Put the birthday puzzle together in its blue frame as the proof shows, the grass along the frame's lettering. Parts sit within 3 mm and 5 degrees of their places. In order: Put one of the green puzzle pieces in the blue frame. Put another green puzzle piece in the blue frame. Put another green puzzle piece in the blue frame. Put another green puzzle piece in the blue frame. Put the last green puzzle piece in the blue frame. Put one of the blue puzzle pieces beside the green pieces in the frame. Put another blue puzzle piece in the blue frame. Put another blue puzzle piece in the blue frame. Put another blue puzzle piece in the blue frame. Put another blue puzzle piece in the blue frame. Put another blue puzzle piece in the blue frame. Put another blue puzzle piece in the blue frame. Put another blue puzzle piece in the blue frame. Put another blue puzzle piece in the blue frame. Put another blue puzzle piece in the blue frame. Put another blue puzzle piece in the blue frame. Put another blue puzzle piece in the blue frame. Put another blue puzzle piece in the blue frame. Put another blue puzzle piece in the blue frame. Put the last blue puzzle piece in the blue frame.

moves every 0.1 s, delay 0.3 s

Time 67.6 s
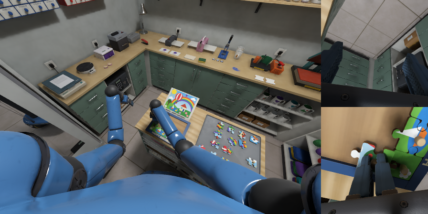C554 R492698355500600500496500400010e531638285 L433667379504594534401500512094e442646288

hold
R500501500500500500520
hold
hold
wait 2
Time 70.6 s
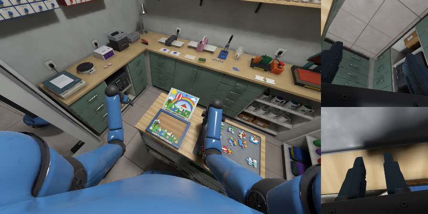C554 R591693352499600500454500411030e566646276 L433667379504594534401500512094e442646288

R552506498500507500500
R540507499500505500500
R524505500500503499500
R510503500
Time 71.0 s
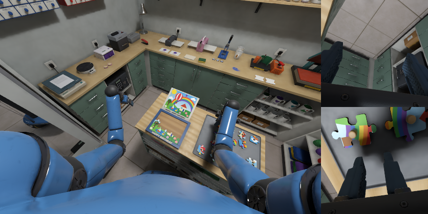C554 R617694351500600500444500417030e577642281 L433667379504594534401500512094e442646288

R503501500
hold
hold
hold
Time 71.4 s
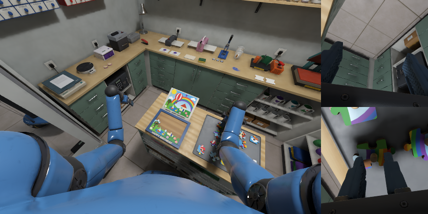C554 R626697351500600500441500419030e584638283 L433667379504594534401500512094e442646288

R500505500
R500511500
R500512500
R500509500
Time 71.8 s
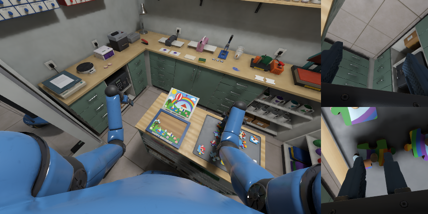C554 R626697351500600500441500419030e584638283 L433667379504594534401500512094e442646288

R500505500
hold
hold
R500499500500500500470
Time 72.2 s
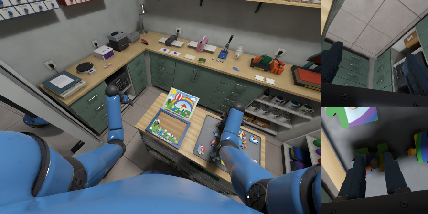C554 R626702351500600500441500419030e584638284 L433667379504594534401500512094e442646288

hold
hold
hold
hold
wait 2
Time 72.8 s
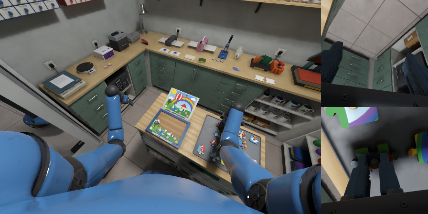C554 R626702351500600500441500419012e584638284 L433667379504594534401500512094e442646288

R500494500
R499488500
R494482499500502500500
R487478499500505500500
R471480499500510500500
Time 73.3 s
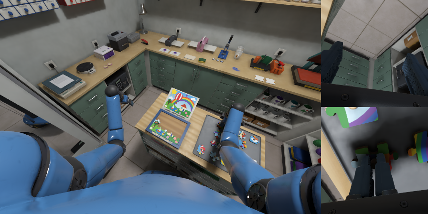C554 R626701351500600500441500419010e584638284 L433667379504594534401500512094e442646288

R455485499500516500500
R445492499500520500500
R439498499500521501500
R437500499499521501500
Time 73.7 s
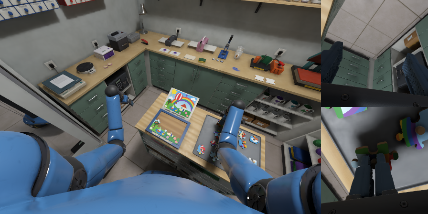C554 R620692351500600500435501424010e580640282 L433667379504594534401500512094e442646288

R438500499499522501500
R438501499500522501500
R438501498500522501500
R438500498500522501500
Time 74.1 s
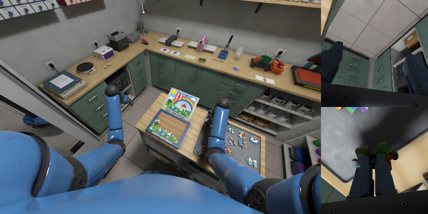C554 R594690351501600500415501448010e569646276 L433667379504594534401500512094e442646288

R437500499500522500500
R437501499500522500500
R438500499500522501500
R438500499500522501500
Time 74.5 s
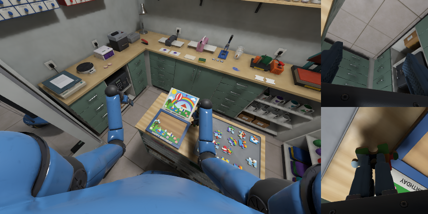C554 R567690350500600500402500479010e559648272 L433667379504594534401500512094e442646288

R438500499500522501500
R437500499500522501500
R438500499500521501500
R443502499500520501500
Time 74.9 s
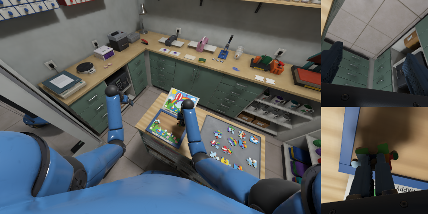C554 R540690350501600500401501513010e551648272 L433667379504594534401500512094e442646288

R450504499500517501500
R467507499500511500500
R483510500501506500500
R494510500501503501500
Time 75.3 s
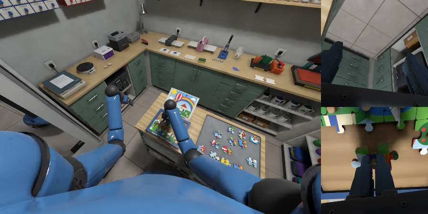C554 R513691349501600500410501544010e541646276 L433667379504594534401500512094e442646288

R499507500
hold
R500501500
hold
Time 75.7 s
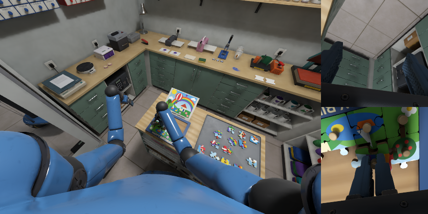C554 R503695349500600500416500554010e538644277 L434667379504594534401500512094e442646288

hold
R500501500
R500503500
R500504500
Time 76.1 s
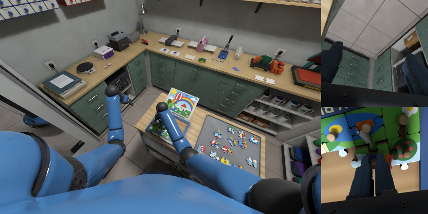C554 R503696349500600500416500554010e537644277 L433667379504594534401500512094e442646288

R500505500
R500506500
R500506500
hold
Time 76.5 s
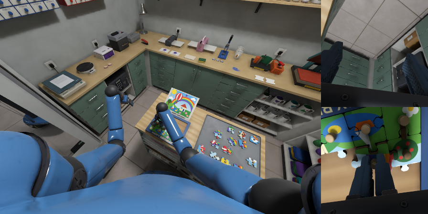C554 R503697349500600500416500554010e537644277 L433667379504594534401500512094e442646288

hold
R500501499500500500520
hold
hold
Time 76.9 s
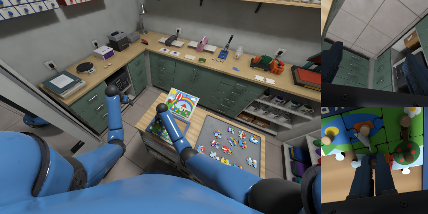C554 R503699349500600500416500554010e537644277 L433667379504594534401500512094e442646288

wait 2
R500499500
hold
R500496500
R501493500
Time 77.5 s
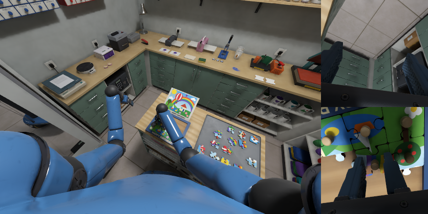C554 R503699349500600500416500554030e538644277 L433667379504594534401500512094e442646288

R505490497500499500500
R511488493500498500500
R524489484500495500500
R537492476499493500500
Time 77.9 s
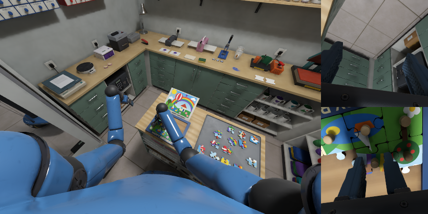C554 R503698349500600500416500554030e538644277 L433667379504594534401500512094e442646288

R547496470499491500500
R552498467500490500500
R553500466500490499500
R552501467500490499500
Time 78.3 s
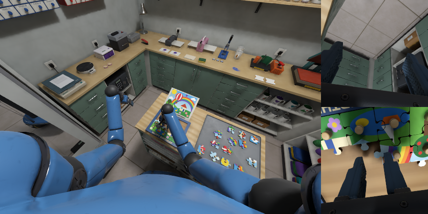C554 R514693343500600500412500548030e543649269 L434667379504594534401500512094e443646288

R552501467500490499500
R553500466499490499500
R553500466499490499500
R553501467500490500500
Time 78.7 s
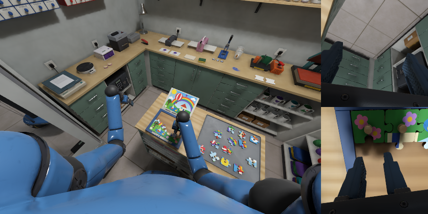C554 R536693328500600501406499534030e553654253 L433667379504594534401500512094e442646288

R553501467500490499500
R552500466499490499500
R553501466499490499500
R552504468500490499500
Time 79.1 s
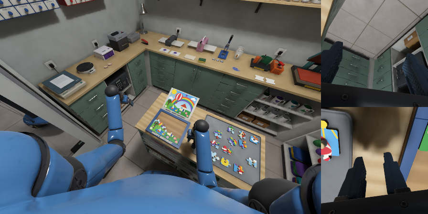C554 R559693314499600500402499519030e556655236 L433667379504594534401500512094e442646288

R548506470500490499500
R542508473499492499500
R529507482499495498500
R516506490500497498500
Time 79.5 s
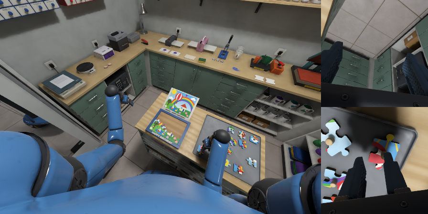C554 R582693299499600501400499504030e551654228 L433667379504594534401500512094e442646288

R507503496
R502501499
hold
hold
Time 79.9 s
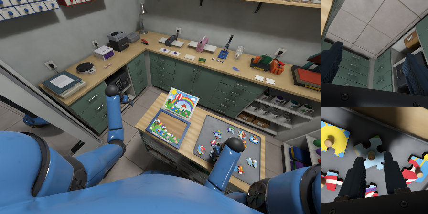C554 R595696291500600500400500495030e548654228 L433667379504594534401500512094e442646288

R501506499
R501511499
R500512499
R500510500
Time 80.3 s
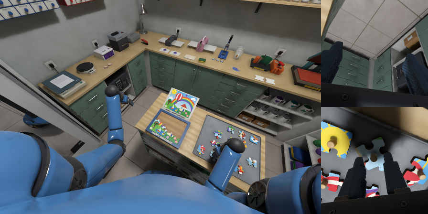C554 R595696291500600500400500495030e548654228 L433667379504594534401500512094e442646288

hold
R500501500
hold
hold
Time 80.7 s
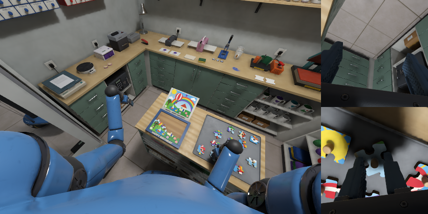C554 R596701291500600500400500495030e547654228 L433667379504594534401500512094e442646288

R500500500500500500470
hold
hold
hold
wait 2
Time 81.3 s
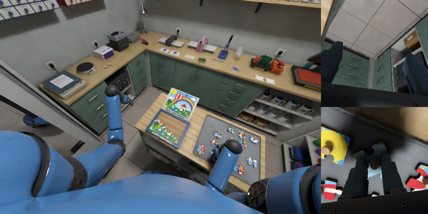C554 R596702291500600500400500495017e547654228 L433667379504594534401500512094e442646288

R500497500
R500491500
R497484501
R493479504499502500500
R483479511500505500500
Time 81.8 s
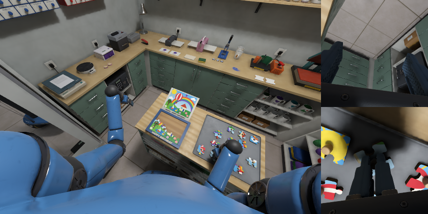C554 R596701291500600500400500495010e547654228 L433667379504594534401500512094e442646288

R469482520500509501500
R457488527500513501500
R451495532500515501500
R448500534500515501500
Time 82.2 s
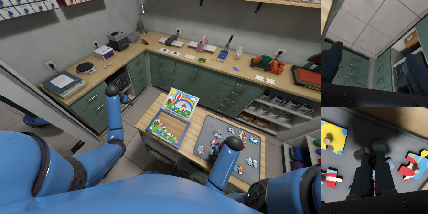C554 R592693293501600500400501499010e549654228 L433667379504594534401500512094e442646288

R447501535501515501500
R446500534501516501500
R447500534500516501500
R447500534500516501500
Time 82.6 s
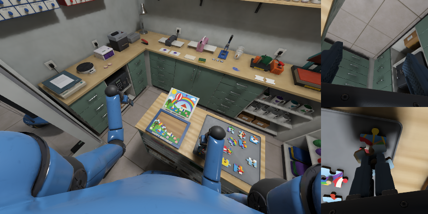C554 R571690306501600499402501520010e554655232 L433667379504594534401500512094e442646288

R447500534501516501500
R447500534501515501500
R446500535500515501500
R449500533500515501500
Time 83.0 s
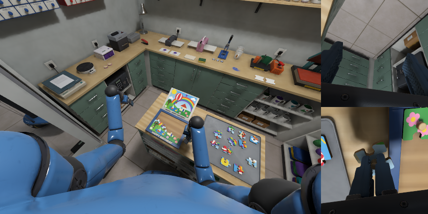C554 R548690321501600499410501543010e555655245 L433667379504594534401500512094e442646288

R454502530501514501500
R464505523501511501500
R478509514501506501500
R490510507500503501500
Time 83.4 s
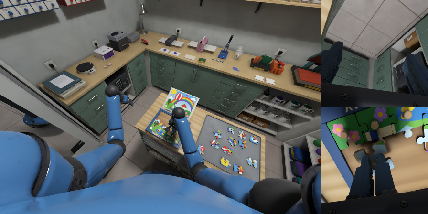C554 R525690336501600499422501562010e548651262 L433667379504594534401500512094e442646288

R497508502
R500505500
R501503500
hold
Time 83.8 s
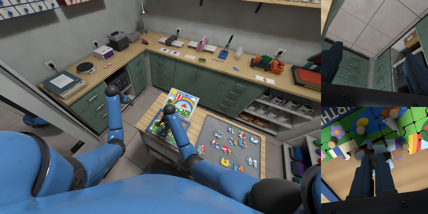C554 R514694343500600499429501571010e543649270 L434667379504594534401500512094e443646288

hold
hold
R500501499
R500503499
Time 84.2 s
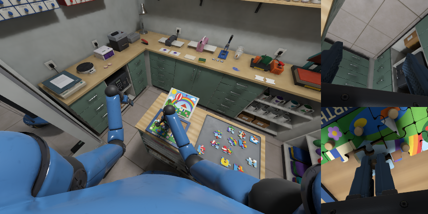C554 R514695343500600499429500571010e543649270 L433667379504594534401500512094e442646288

R500505500
R500506500
R500506500501500500500
R500505500
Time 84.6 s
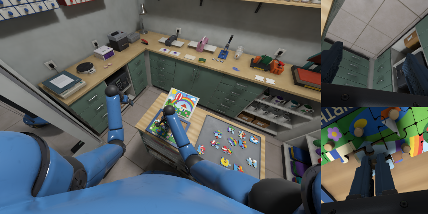C554 R514696343500600499429500571010e543649270 L433667379504594534401500512094e442646288

R500503500
hold
hold
R500500500500500500520
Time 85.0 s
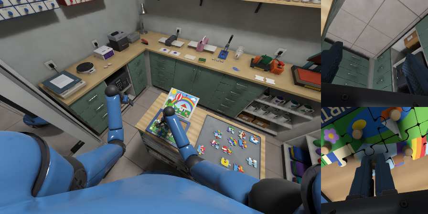C554 R514699343500600500429500571010e544649269 L433667379504594534401500512094e442646288

hold
hold
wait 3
R500498499
R500495499
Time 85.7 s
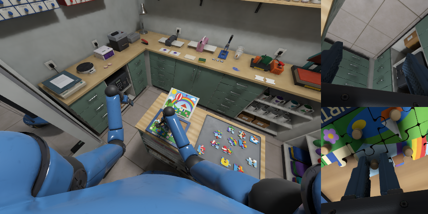C554 R514699343500600500429500571026e544649269 L433667379504594534401500512094e442646288

R503492500
R508488500
R520487498
R536490496
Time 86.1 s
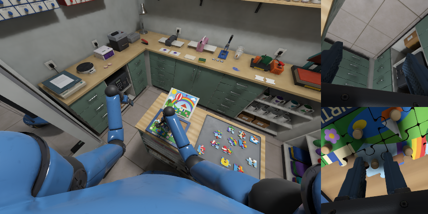C554 R514698343500600500429500571030e544649269 L433667379504594534401500512094e442646288

R550494495500501500500
R558497495
R560500495499501499500
R561501495499501499500
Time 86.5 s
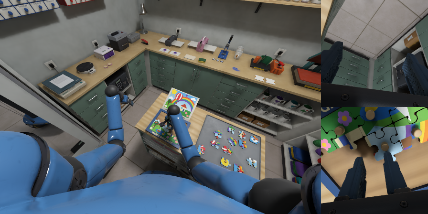C554 R523693342500600500429500571030e547650267 L434667379504594534401500512094e443646288

R561500495
R561500495500501499500
R561500495
R561500495500501499500
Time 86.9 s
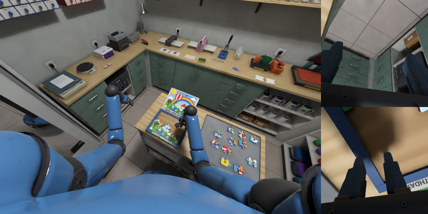C554 R549693340500600500430500572030e554652262 L433667379504594534401500512094e442646288

R561500496
R561500496500501500500
R561500495
R561500495500501499500
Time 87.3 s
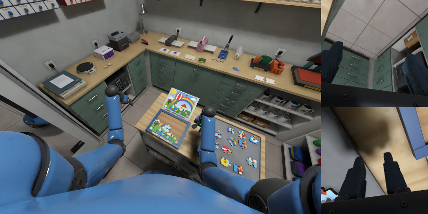C554 R576693338500600500431500573030e560652261 L433667379504594534401500512094e442646288

R562499495
R562499495500501499500
R561500496
R561500496500501499500
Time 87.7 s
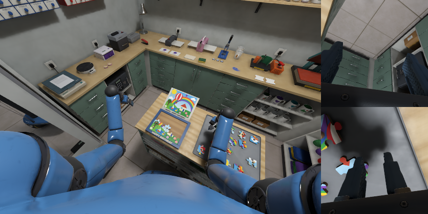C554 R603693335499600500432499574030e569650265 L433667379504594534401500512094e442646288

R562500496
R561501495500501499500
R558503496
R554506496
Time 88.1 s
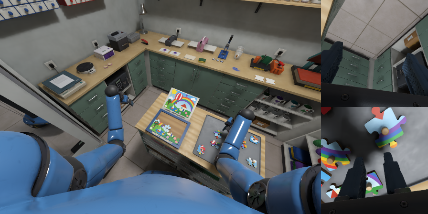C554 R630693333499600500433500575030e581645271 L433667379504594534401500512094e442646288

R542507497500501499500
R524505498
R510503500
R503501501
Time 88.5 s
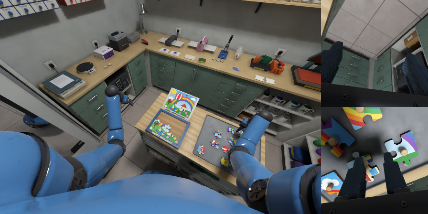C554 R655695331499600500434500575030e597636277 L433667379504594534401500512094e442646288

hold
R500499500
hold
R500503500
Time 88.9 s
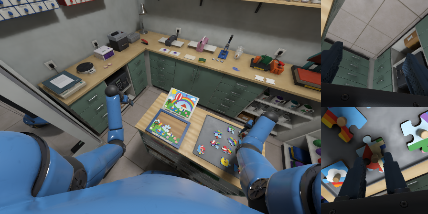C554 R662697331500600500435500576030e602632279 L433667379504594534401500512094e442646288

R500509500
R501511501
R500511501
R500507500
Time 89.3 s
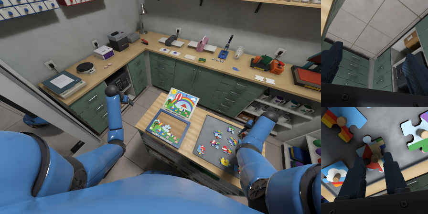C554 R662697331500600500435500576030e601632278 L433667379504594534401500512094e442646288

R500503500
hold
hold
hold
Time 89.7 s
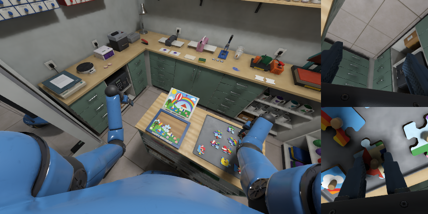C554 R662702331500600500435500576030e602631279 L433667379504594534401500512094e442646288

R500499500500500500470
hold
hold
hold
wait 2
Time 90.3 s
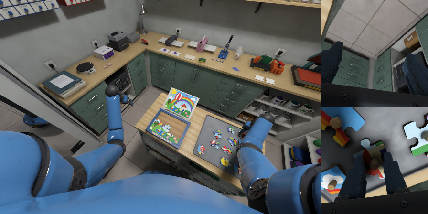C554 R662702331500600500435500576023e602631279 L433667379504594534401500512094e442646288

R500497499
R500491499
R497485500500499500500
R492479501500497500500
